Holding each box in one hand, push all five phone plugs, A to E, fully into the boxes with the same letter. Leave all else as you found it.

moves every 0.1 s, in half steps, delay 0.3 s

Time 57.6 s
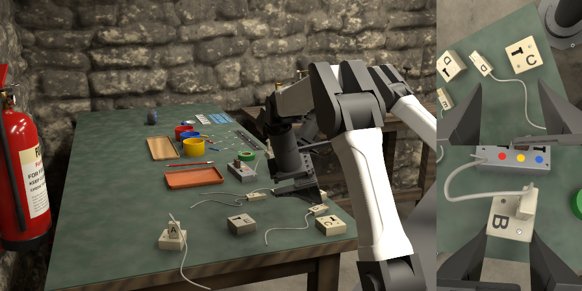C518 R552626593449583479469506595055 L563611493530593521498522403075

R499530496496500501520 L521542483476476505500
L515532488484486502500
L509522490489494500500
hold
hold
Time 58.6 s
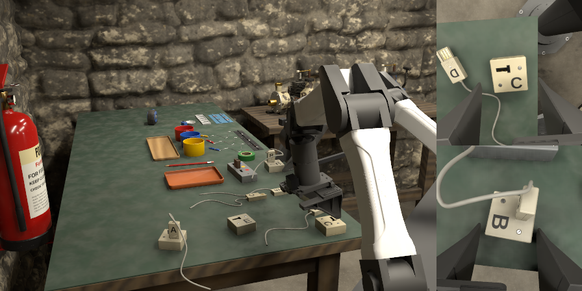C518 R551634595446582479471505595075 L570621490521598506526500404075

R561436506511486506500 L501542497496500501500
R532442483520470512500 L500532496
R509454462526456511500 L500522496
R496468446529448512500
R483476436530442512500
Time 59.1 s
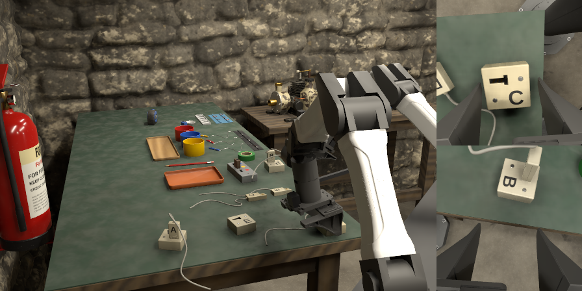C518 R567627597447582479465502594075 L570632489520598505527500404075

R475480430535438512500
R469480426537436513500
R468478424537434513500
R467476427540432514500
R465478428540434514500
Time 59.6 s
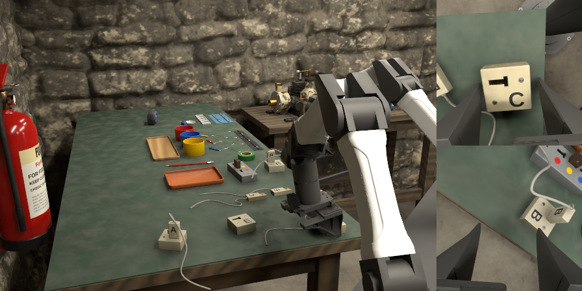C518 R564622584449583475428476565075 L570633489520598505527499404075

R462480427540434514500
R462482425540432514500
R464484426540432514500
R465486428539432517500
R461486429539430517500
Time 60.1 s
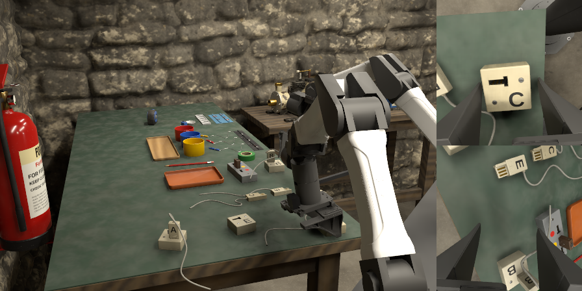C518 R556620567454585474411456513075 L570633489520598505527499404075

R461488429539430517500
R458486433542432518500
R456484438540434521500
R454486443540432521500
R452492450540432521480
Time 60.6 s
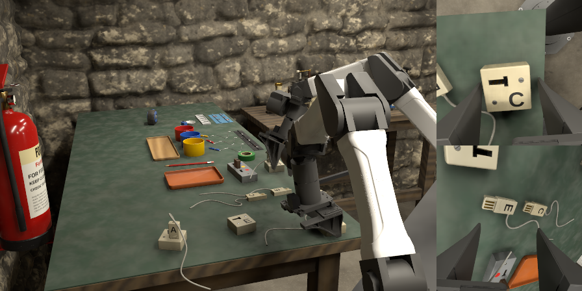C518 R547620547460588474432453444075 L570633489520598505527499404075

R448494460541434522500
R446502472539434523500
R449510490537438522500
R451522507536442520500
R459532516530450516500
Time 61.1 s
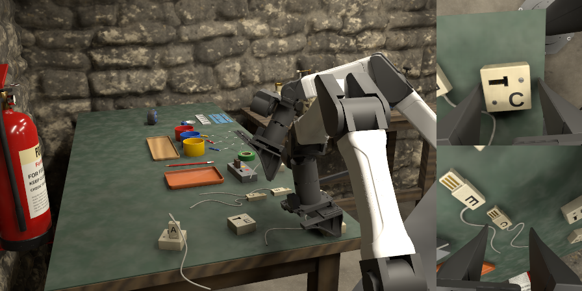C518 R536619535459589480482471406055 L570633489520598505527499404075

R466534522527458513500
R477524518516474509500
hold
hold
hold
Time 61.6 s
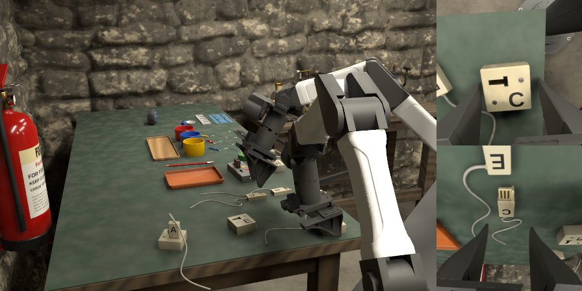C518 R528623537454587484524495403055 L570633489520598505527499404075

L500514496496500501460
L500514496496500501460
L500512496498500501460
L502510495498500501490
R488518498 L503490497498500501490
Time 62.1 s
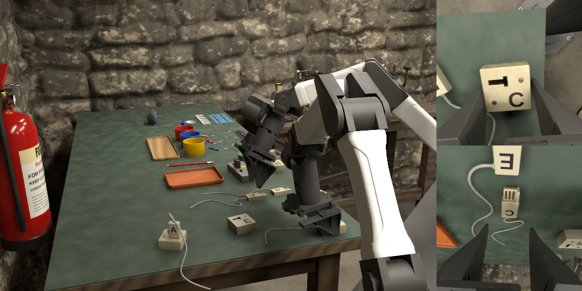C518 R527624538453587484529498404055 L570633489520598505527499404054

R482542492501496502500 L503454501502500499490
R480556493500494500500 L504416505504500499500
R488556492 L504386511
R496546495 L503394512
R499534496499498498500 L504430509
R500526494
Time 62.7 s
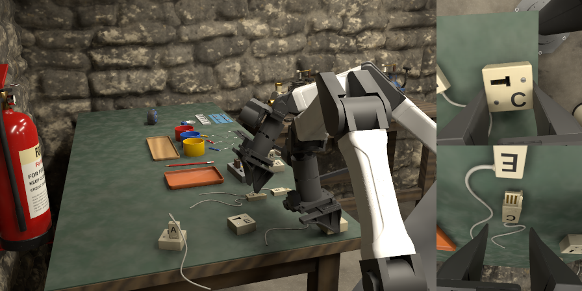C518 R525628537453587483530498405055 L570628488521598502527497404054

L503484503504500499500
hold
L506486504
hold
R500518496499498498460
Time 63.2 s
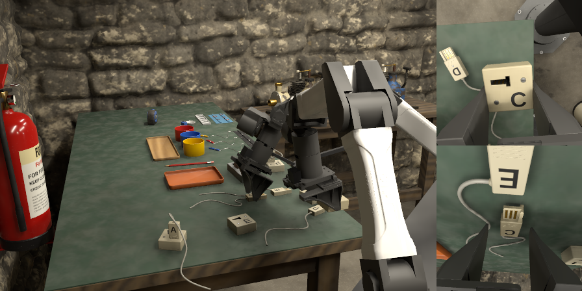C518 R524633537453587483531498405055 L570616489520598505527499404054

R500518496499498498460
R500516496499498498460
R500516496499498498475
hold
R500514496
R499490498500500500500 L495482504509502501500
R494448500501500504500 L476472505518504502500
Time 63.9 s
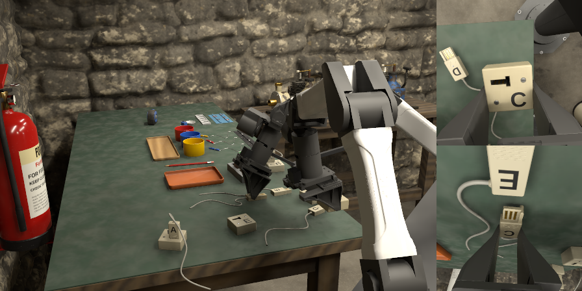C518 R524633537454587483531498405024 L570616489520598505527499404054

R493408498502500506500 L458464504527508504500
R493380498 L441458502533508506500
R491376495506494510500 L431456499538508509500
R485382489513484521500 L426452499542510509500
R482396481521474531500 L424448498545512510500
R483420474524466534500 L422446503545512510500
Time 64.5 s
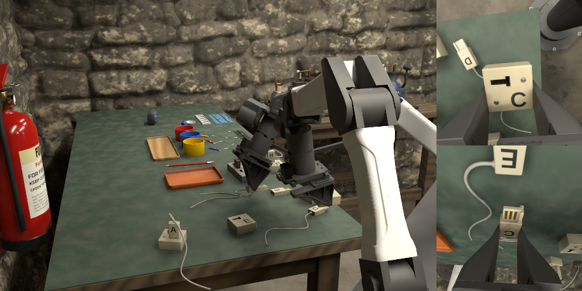C518 R525624537455588483530497405024 L563612490518597518523513404054

R485440467527462535500 L422446503546510512500
R487454462529460536500 L421444501548510513500
R492456458531458539500 L422440499548510513500
R492450454533458545500 L422436499549510515500
R491444450534458549500 L423436500549510515500
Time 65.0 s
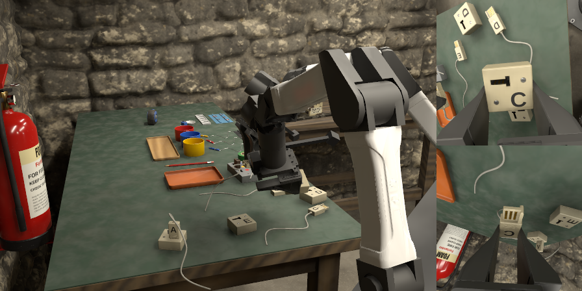C518 R520604533439578485548521415024 L544602490512587548513547413054

R491442444535458551500 L425438500550510517500
R494442436537458554500 L421440501550510517500
R501444431535460555500 L423442502548510518500
R503442426534460558500 L425448506547512520500
R503438421534460558500 L425464510542512520500
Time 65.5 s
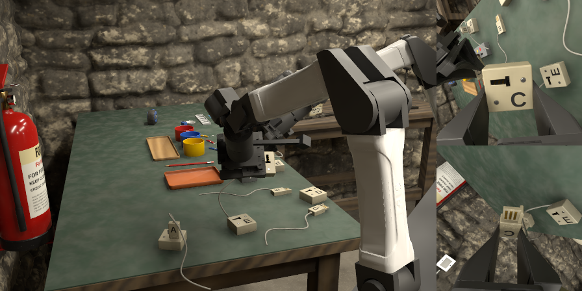C518 R518596522421558480558560445024 L524589490509563577500577436054

R506434416532462560500 L425476512540512519500
R508434413531462561500 L426476514540512519500
R508430411529464562500 L431472516539512523500
R503424411528466564500 L440472522537512524500
R494428414525468563500 L454476525535510523500
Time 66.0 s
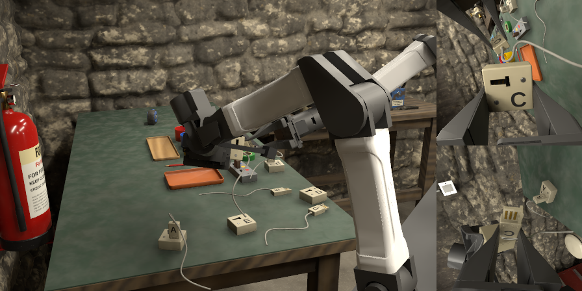C518 R518584505411527464534592483024 L507579492509533594483593468054

R485444418524472561500 L465482527532508522500
R471462432521478554500 L482484524529504519500
R453468447518484551500 L496478523526502518500
R443482475514490540500 L511468522522498513500
R438504505508494525500 L528462528519496505500
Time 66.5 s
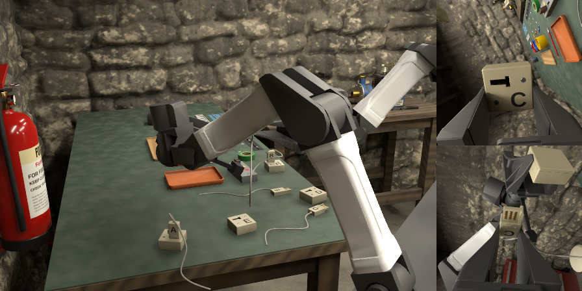C518 R518567485418492443484598508024 L495574497513507599465594498054

R443522520 L531464524513496501500
R449530529 L523462510510496503500
R463524525 L512460497
R482514514
hold
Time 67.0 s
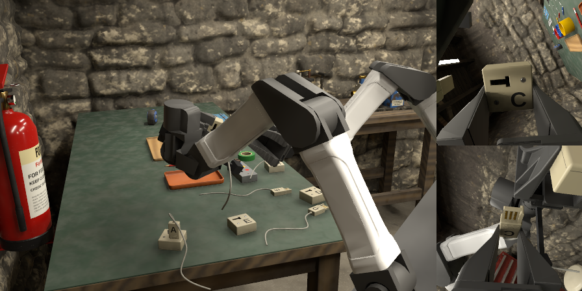C518 R505566481427477435459590514024 L497568503511491599457589513054

L506478498
hold
R496504501
hold
hold
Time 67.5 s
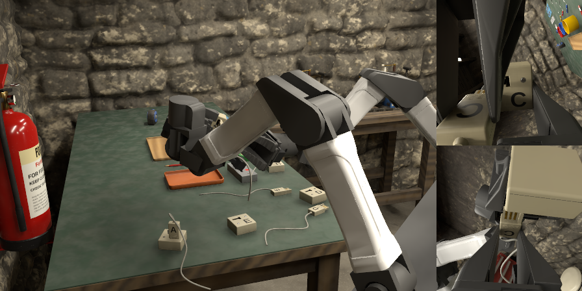C518 R500569484427477435458590515024 L498566503510490599456589513054

hold
hold
hold
R496508510500502500500
R493512520497506499500
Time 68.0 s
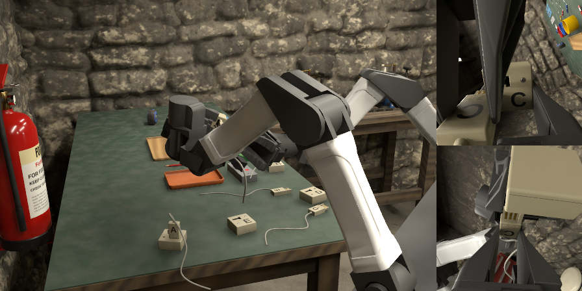C518 R500569484427477435458590515024 L498566503510490599456589513054

R492514523497508499500
R491512521
R493510516498504501500
R494508513
hold
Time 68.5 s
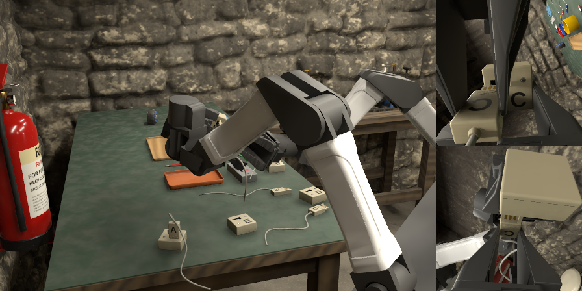C518 R499570486425477438459590515024 L498566503510490599456589513054

hold
hold
hold
hold
R497502508498502501500 L506482498
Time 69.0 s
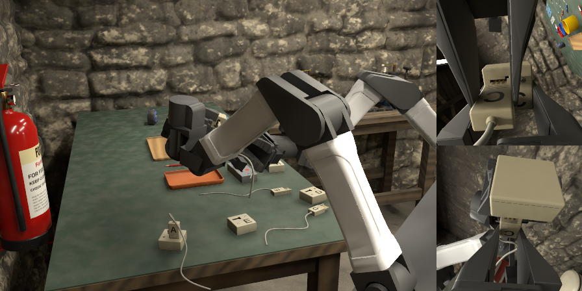C518 R499571487425477439460590515024 L498566503510490599456589513054

R497502510 L504488499501498502500
R497504514498502501500 L503492497498498501500
R496504517497504499500 L504494499
L506492500500500500500
R497504508498502501500 L504490499
hold
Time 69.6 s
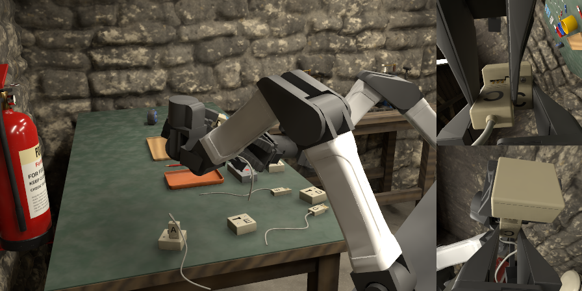C518 R499571488424476439460590515024 L498566503510491599456589513054

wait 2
R496502512
R494492535497510503500 L504496494500502500500
R492480568495520504500 L504504490497506499500
R493464634490540508500 L509508479497512497500
R495446704484562513500 L513514467494516496500
R503432768477584518500 L516520453492522497500
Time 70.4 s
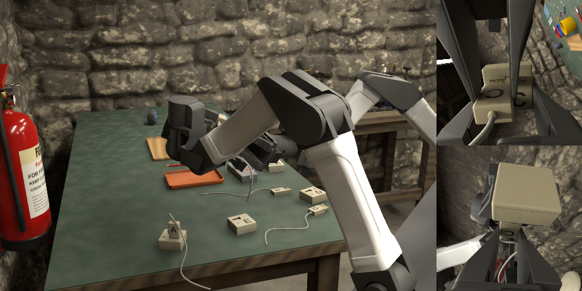C518 R499571489424476440460591514024 L498567503510492599457589512054

R511420827474604521500 L518528443489526494500
R516418834475608523500 L518528441
R517418827
hold
R517418809477600522500 L518526448
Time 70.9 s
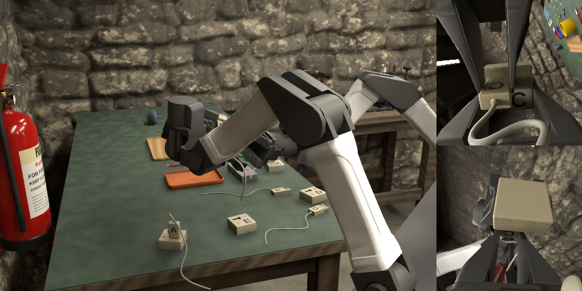C518 R498570495421475444461591514024 L498567502511493599457589512054

R508434731483574517500 L517518461493518494500
R501452644490546513500 L513508478497512497500
R501468573497522508500 L509500490499506498500
R503480514500504504500 L506492500500502500500
R505488479501494502500 L505486507503500501500
R508496454503486501500 L504484509503498503500
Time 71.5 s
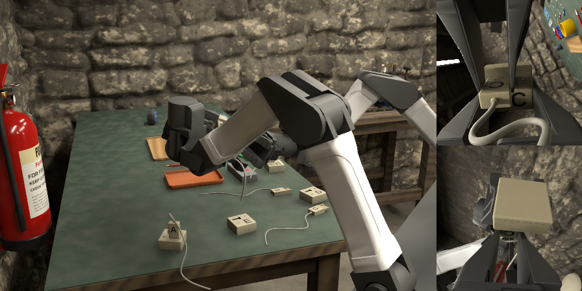C518 R498570494423475442460591514024 L498567502511492599457590512054

R507496452504486500500
R506498461
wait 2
R501496480502494499512 L501490504503498501500
R499496496501500502500 L503498501500500500500
R497494499 L503498501
R501494497
R511502496
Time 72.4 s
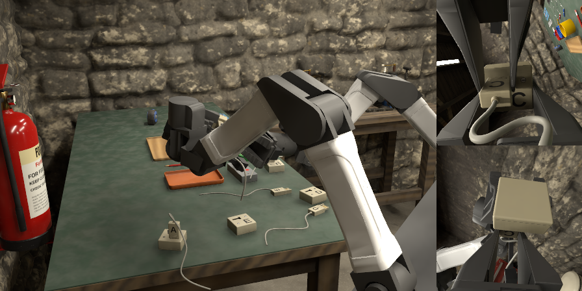C518 R499570492425476439460591513025 L498567503511492599457590512054

R524510495 L503498501501500502500
R540518493500500500500 L501504504496504512500
R549514493499502498539 L502514506492508524500
R550502502491508493500 L503520507489512537500
R546494512483518483500 L501526504489514543500
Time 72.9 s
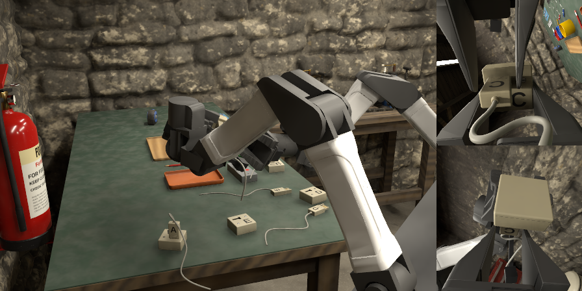C518 R501572492425475439459590514036 L498567503511492599457590512054

R539494521473526474500 L503534501489518547500
R533500528467530466500 L506542500487520548500
R531512535462534459500 L507544497488522550500
R533522539459538456500 L509548496488524550500
R533526541457540457500 L511548496487524548500
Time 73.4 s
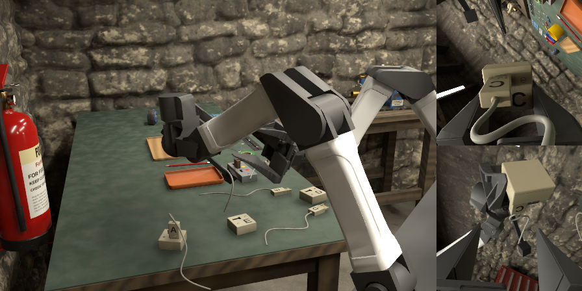C518 R511577494416480449473596507075 L499574503520507598434575509054

R535528540456540455500 L513550495485526549500
R536530542457540457500 L512548491483526550500
R534530542456540459500 L509548490481528550500
R535532544456542459500 L508548488479530551500
R535524544457542461500 L508550488479532551500
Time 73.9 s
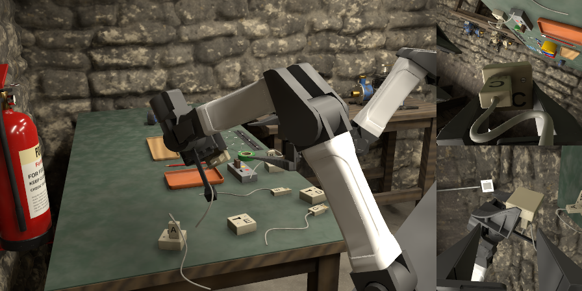C518 R518582503402501482506597476075 L501586501531529591411543516054

R534516542456544466500 L506550487477534550500
R535514540458544469500 L504550488474536549500
R537518544458546469500 L501548487474538549500
R537522545460548471500 L499548486473538547500
R538522543460550471500 L494544485469540547500
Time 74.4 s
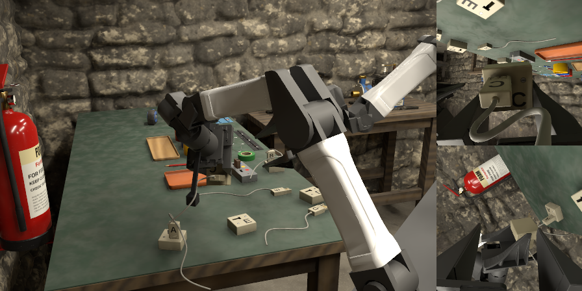C518 R526592514407535509522576439075 L503599497533558575407509535054

R537532539460550469500 L490540487466540546500
R540544536459550467500 L489538487466540544500
R544550536461552466500 L486538486465540542500
R546546534463552465500 L484536487464542540500
R544542530463552467500 L484536487463542538500
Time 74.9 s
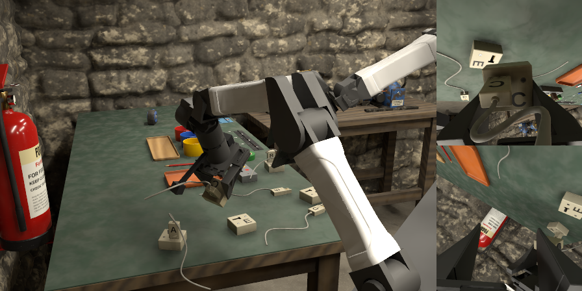C518 R535597522424560524510548413075 L502609493526583550422488561054

R545538527462554470500 L485536489463540536500
R546538525461556468500 L484538491462538534500
R546536525462554470500 L485540495465534531500
R548534524462554470500 L485546495471528524500
R550532523464554469500 L488556496481518516500
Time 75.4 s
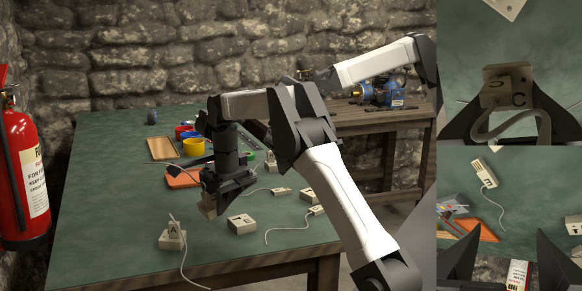C518 R547608530459588526475516405075 L498618488503599513455489589054

R544530524464554469500 L491568495
R540530521467554470500 L498568494
R540530519467552472500 L505558496
R534526516471546475500 L501540497
R526522516475538480500 L501530497496500500521
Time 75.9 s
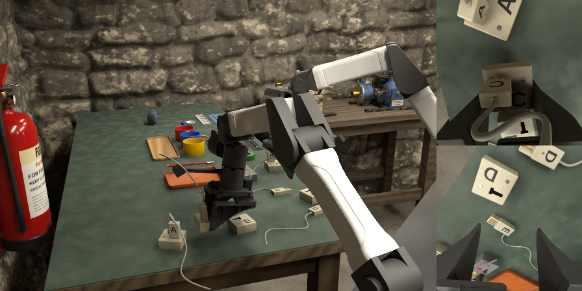C518 R558616536492599508437501423075 L494629487486599495473501596054

R515516511484524487500
L506530489
hold
hold
hold
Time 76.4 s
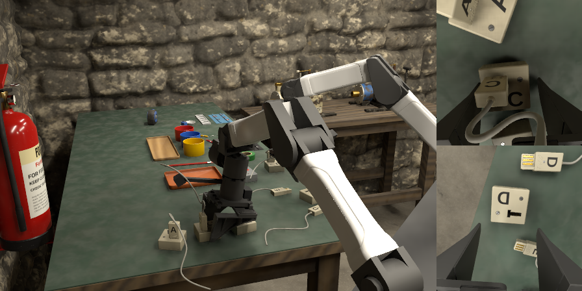C518 R566620539510598486415501448075 L494634488484599497473499596075

R499532498497498497500 L527482504497500499500
R500558496495496493500 L550440519503500501500
R504568494494498491500 L576418528505500502500
R504558494494498491500 L589412536
R504542494 L600420542
R502532495496498495500 L600434542
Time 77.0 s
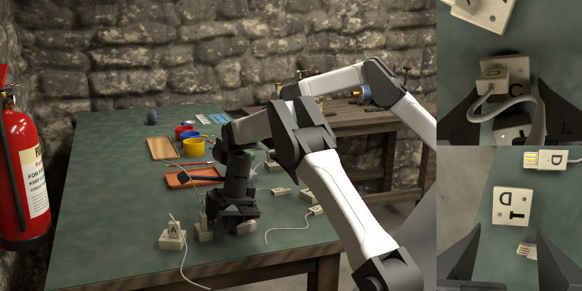C518 R566624540511598485415502448075 L498631489484599495473500596075

L569456528
R499516496 L529470512
hold
L498486501
hold
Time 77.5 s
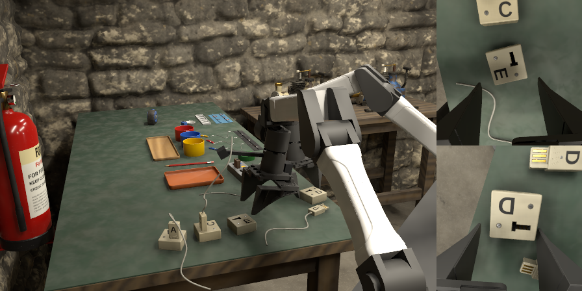C518 R567632539516597483415504447075 L520620497484599497473498596075

hold
hold
hold
hold
hold
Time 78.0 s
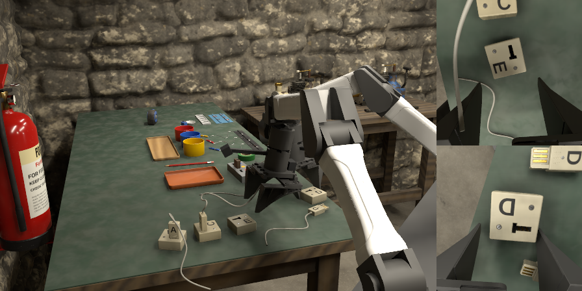C518 R567632539516597482415504447075 L521619497484599498474498596075

hold
hold
hold
hold
hold
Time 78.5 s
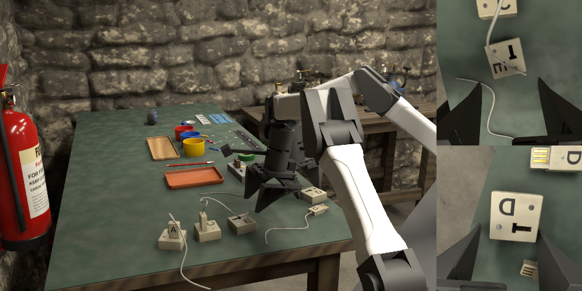C518 R567632539516597482415504447075 L521619497484599498474498596075

hold
hold
hold
R497508499498500501460
R497508499498500501460
R499508496500498500460
